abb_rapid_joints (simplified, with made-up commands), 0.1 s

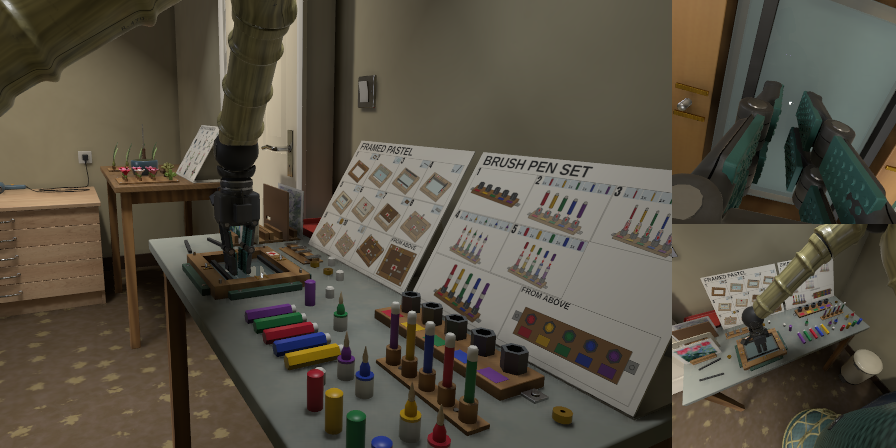R joints 128 13 44 112 -59 -49 -7, 634 34 828, 0 0 -100, 98 -19 0, 14. Torso joints 521. Camera 161 -872 1124, 61 76 -21, 78 -62 2
MoveAbsJ [127.9,12.7,44.3,112.1,-59.4,-48.6,-7.2], v10, fine, tool0;
g_MoveTo 14.4;
Set_torso [521.0];

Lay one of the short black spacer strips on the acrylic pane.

MoveAbsJ [128.4,12.3,44.1,113.5,-59.9,-47.5,-5.8], v60, fine, tool0;
